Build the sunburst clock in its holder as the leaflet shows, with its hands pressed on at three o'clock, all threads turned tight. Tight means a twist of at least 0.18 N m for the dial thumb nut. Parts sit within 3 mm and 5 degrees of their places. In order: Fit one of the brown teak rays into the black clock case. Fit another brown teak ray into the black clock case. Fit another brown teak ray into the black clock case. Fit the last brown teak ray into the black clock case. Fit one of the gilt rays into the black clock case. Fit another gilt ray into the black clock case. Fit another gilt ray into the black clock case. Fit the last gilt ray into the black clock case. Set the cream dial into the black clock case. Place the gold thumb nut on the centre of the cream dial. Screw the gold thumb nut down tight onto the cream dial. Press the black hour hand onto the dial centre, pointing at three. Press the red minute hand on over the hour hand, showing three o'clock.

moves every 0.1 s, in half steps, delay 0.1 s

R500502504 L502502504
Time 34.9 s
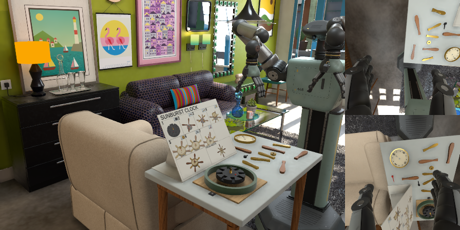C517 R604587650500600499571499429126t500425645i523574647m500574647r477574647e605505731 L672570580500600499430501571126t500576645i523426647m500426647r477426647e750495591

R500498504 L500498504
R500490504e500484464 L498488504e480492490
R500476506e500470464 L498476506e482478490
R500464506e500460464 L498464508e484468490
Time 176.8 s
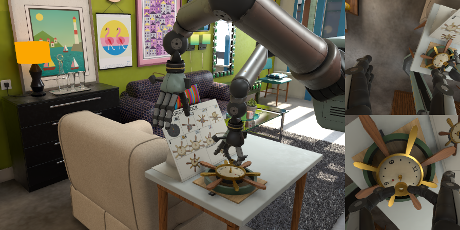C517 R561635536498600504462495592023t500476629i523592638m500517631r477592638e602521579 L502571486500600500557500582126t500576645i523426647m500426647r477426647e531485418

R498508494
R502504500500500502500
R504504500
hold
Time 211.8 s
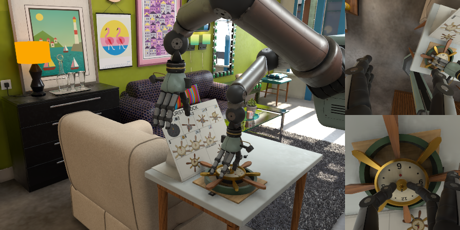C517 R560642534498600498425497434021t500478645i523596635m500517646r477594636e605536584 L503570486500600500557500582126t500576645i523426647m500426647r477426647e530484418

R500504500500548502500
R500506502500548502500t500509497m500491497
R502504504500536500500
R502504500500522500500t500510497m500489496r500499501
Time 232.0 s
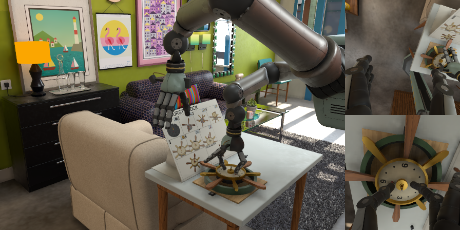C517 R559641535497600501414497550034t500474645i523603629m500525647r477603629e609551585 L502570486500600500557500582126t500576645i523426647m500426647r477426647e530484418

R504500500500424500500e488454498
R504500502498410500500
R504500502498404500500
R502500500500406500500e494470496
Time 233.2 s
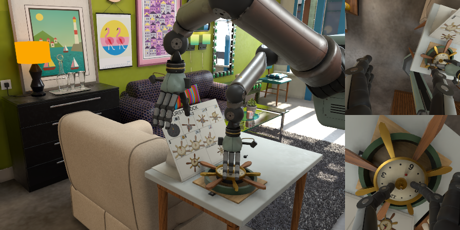C517 R560642534500600497480497402034t500474645i523603629m500525647r477603629e603530582 L502570486500600500557500582126t500576645i523426647m500426647r477426647e530484418

hold
hold
Rt500502500m500498500
R504498500t500505500m500494500
hold
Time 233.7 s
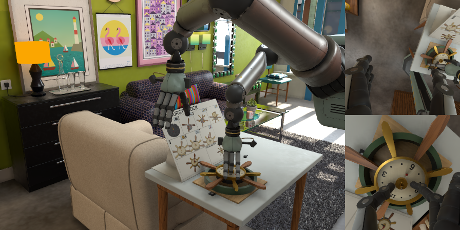C517 R560642535500600497483497401032t500474645i523603629m500524647r477603629e603530582 L502570486500600500557500582126t500576645i523426647m500426647r477426647e530484418

Rt500505500m500494500
Rt500499500m500494500
Rt500499500m500494500
Rt500506498m500492497
Rt500518493i500497503m500477489r500495504
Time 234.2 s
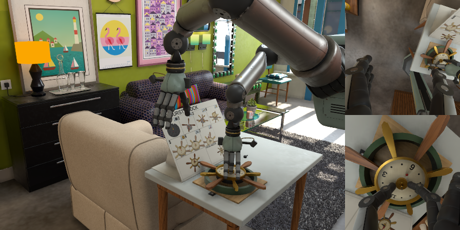C517 R560641535500600497483497401025t500476645i523603629m500518647r477603629e603530582 L502570486500600500557500582126t500576645i523426647m500426647r477426647e530484418

Rt500528488i500494505m500465479r500494505
R504502500i500492506m500468481r500494505
R506508502t500517493i500493505m500473485r500494505
R504512502500502500500t500518492i500494505m500472484r500494505
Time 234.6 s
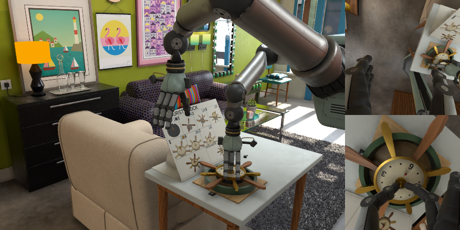C517 R559641534500600497483497401010t500484643i523598633m500512645r477598633e603530582 L502570486500600500557500582126t500576645i523426647m500426647r477426647e530484418

R504512502500518500500i500493504m500471483r500493505
R504512502500536500500t500519491i500493504m500470482r500493504
R506512502498550500500t500520491i500494504m500469481r500494504
R508512502498554498500t500521490i500493504m500468480r500494504
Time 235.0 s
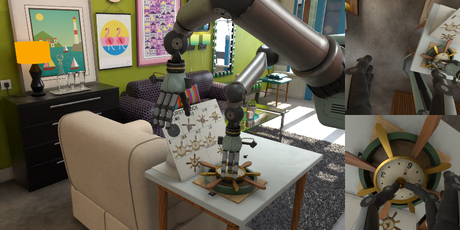C517 R559641534499600497471497404010t500484643i523589639m500512645r477590639e604531582 L503570486500600500557500582126t500576645i523426647m500426647r477426647e530484419

R510512500498538498500i500493504m500468480r500493504
Ri500494503r500496502
Ri500495502r500498501
Ri500496502r500498501
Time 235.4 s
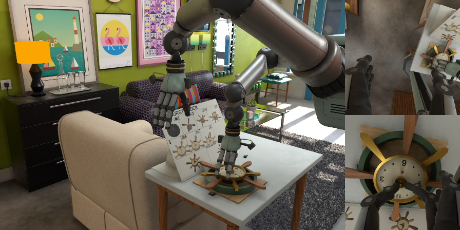C517 R559641535498600497447496415009t500485642i523582643m500511644r477583643e605534584 L502570486500600500557500582126t500576645i523426647m500426647r477426647e530484418

hold
hold
R510506498t500518492i500501499m500471483r500501499
R510500498t500506498i500511494m500488494r500510494
Rt500491502i500517490m500509501r500514492
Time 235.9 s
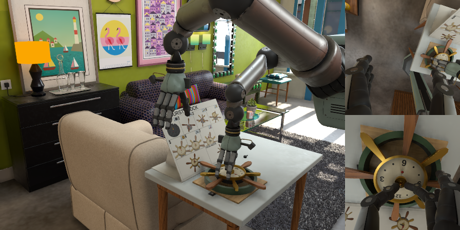C517 R559641535498600497447497415009t500485642i523578645m500511644r477581644e605534584 L502571486500600500557500582126t500576645i523426647m500426647r477426647e530484418

R510500498t500486502i500517489m500516502r500516490
Rt500483503i500513491m500519503r500512491
R506500500500502500500t500483503i500510492m500513502
R502488502t500493501m500505500r500504496e500486500
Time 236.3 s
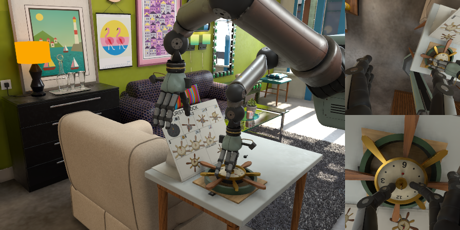C517 R560641534498600497447497415035t500473644i523597633m500526647r477598633e605534584 L503570486500600500557500582126t500576645i523426647m500426647r477426647e530484418

R502476502t500499500
R504470500
R504472500r500507494
R502482500
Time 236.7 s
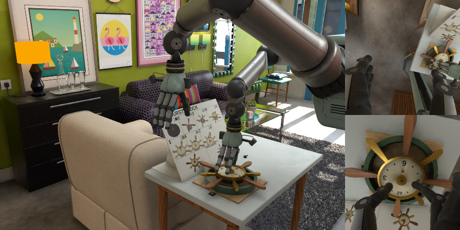C517 R560636535498600497446496416041t500469645i523602629m500528646r477597634e605531585 L502570486500600500557500582126t500576645i523426647m500426647r477426647e530484418

R502490500
Rr500502498
hold
hold
Rt500498501m500502501
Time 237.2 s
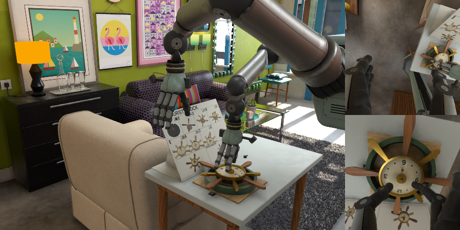C517 R560634535498600497446496416040t500470645i523602629m500528646r477603629e605529585 L502570486500600500557500582126t500576645i523426647m500426647r477426647e530484418

Rt500487504m500513504
Rt500474504m500530504
Rt500462501m500536501
Rt500465498m500535497
Rt500476497
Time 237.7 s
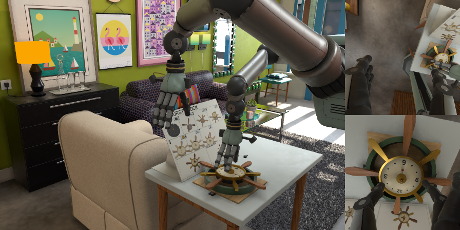C517 R560635535498600497446497416097t500444649i523602629m500558650r477603629e605529585 L502570486500600500557500582126t500576645i523426647m500426647r477426647e530484418

Rt500486496m500511497
hold
hold
R502488500t500501499m500497500
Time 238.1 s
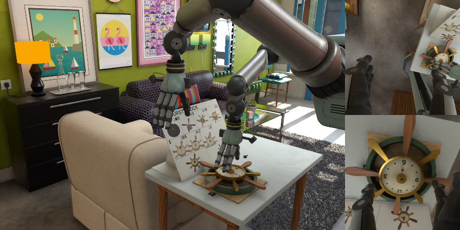C517 R560635535498600497446497416126t500426646i523602629m500574647r477603629e605529585 L502570486500600500557500582126t500576645i523426647m500426647r477426647e530484418

R502478500t500506499m500493500
R504474500t500509500m500490500
R504476500t500511499m500490499
R504472504500496500500t500509499m500490499
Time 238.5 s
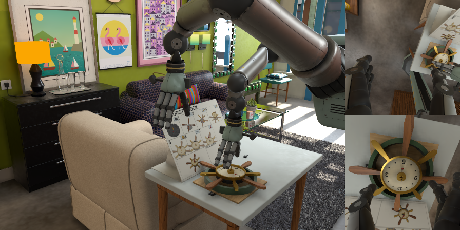C517 R560631535498600497446497416118t500431645i523602629m500567647r477603629e606527586 L502570486500600500557500582126t500576645i523426647m500426647r477426647e530484418

R506470510500488500500t500508499m500490499
R512472522500474500500t500506500m500489500
R518474532500462500500t500506500m500489500
R523480540500456500500t500507500m500488498
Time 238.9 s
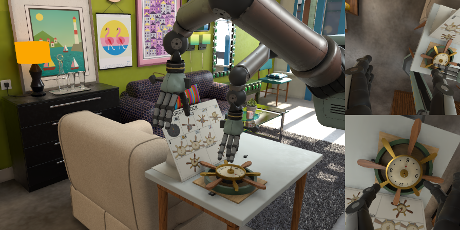C517 R561624538499600497459496409094t500441645i523602629m500553646r477603629e608523588 L502570486500600500557500582126t500576645i523426647m500426647r477426647e530484418

R525486544500452500500t500508500m500488494e524470524
R525492544498452500500t500508500m500488489e526470524
R525494546498452500500t500509500m500489486e528478526
R525498548500452500500t500509497m500490489
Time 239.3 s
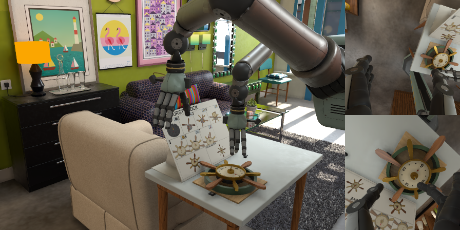C517 R566622547500600496494496400071t500449645i523602629m500537639r477603629e614516594 L502571486500600500557500582126t500576645i523426647m500426647r477426647e530484418

R525502548500454500500t500509494m500490494
R525504548500454500500t500509490m500490498
R527508550500454500500t500509488m500495500
R527512550500456500500t500510488m500495500
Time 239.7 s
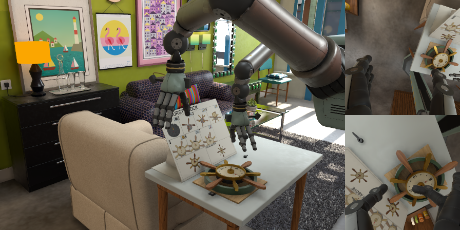C517 R571623558501600496529496405048t500460639i523602629m500525631r477603629e620513599 L502570486500600500557500582126t500576645i523426647m500426647r477426647e530484418

R525514550498456500500t500510492
R525514552500456500500t500508496
R525516552500456500500t500507499e520494514
R525518550500456500500t500506501e516492510
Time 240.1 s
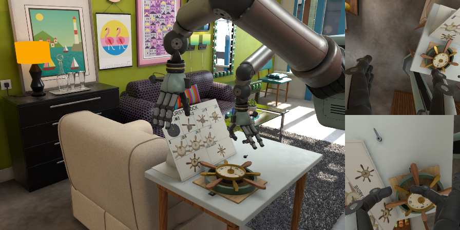C517 R576626569502600496559496420034t500471628i523602629m500522631r477603629e626512604 L502570486500600500557500582126t500576645i523426647m500426647r477426647e530484418

R525520550500456500500t500505500m500498499r500499501e518496512
R523520550500454500500t500506499i500497503m500493497r500496503e524516520
R523522550500454500500t500501500i500501500m500500501r500499500e528534526
R521522546500454500500t500501499i500500501m500497499r500499500e524534522
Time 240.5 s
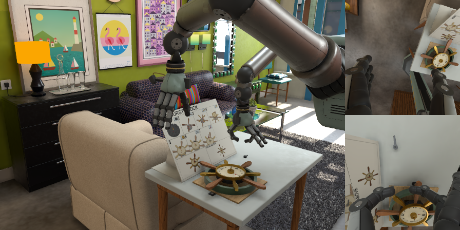C517 R581631580504600497583495445025t500477628i523601630m500519629r477601631e631513607 L502571486500600500557500582126t500576645i523426647m500426647r477426647e530484418

R521524546500454500500t500499501i500501499m500504502r500503498e520524516
R519524542500454500500r500501500e516524512
R517526542500452500500m500503501r500501499e518526514
R517528540500452500500e516534512
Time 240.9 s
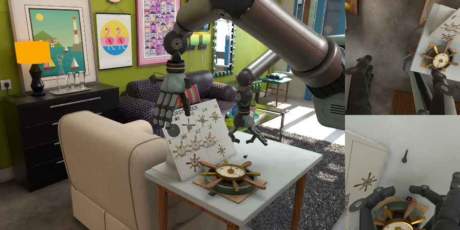C517 R585636590505600499597495477027t500476629i523602630m500521631r477603629e636518611 L502570486500600500557500582126t500576645i523426647m500426647r477426647e530484418

R515532538500452500500e516532512
R512536532500458500500e510534508
R510538526500464500500r500502498e504534504
R508538518500474500500e498532502
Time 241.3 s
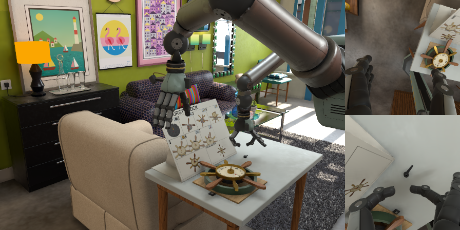C517 R587644598505600500599495510028t500476629i523602629m500522631r477598633e640525614 L502570486500600500557500582126t500576645i523426647m500426647r477426647e530484418

R506534510500484500500r500502498e494524496
R502526502
R500520500500498502500
R502514500r500502498
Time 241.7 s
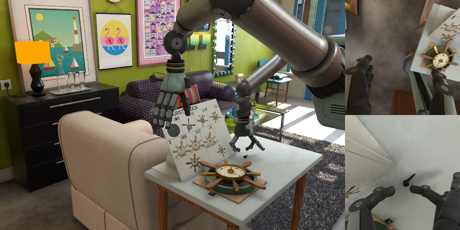C517 R588651600505600500598495521028t500476629i523602629m500522631r477597634e639530613 L502570486500600500557500582126t500576645i523426647m500426647r477426647e530484418

R502506500e500516500
R502502500r500503497e506520502
Re506516502
R504500500r500505496
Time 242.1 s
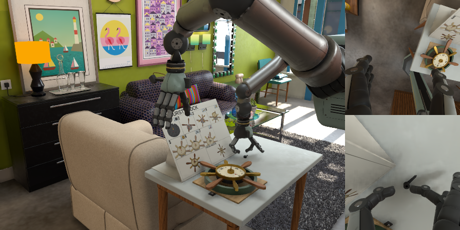C517 R588653600505600500598495521028t500476629i523602629m500522631r477595636e640534614 L502570486500600500557500582126t500576645i523426647m500426647r477426647e530484418

hold
hold
Rr500504496
R502500498r500504497
R506510498
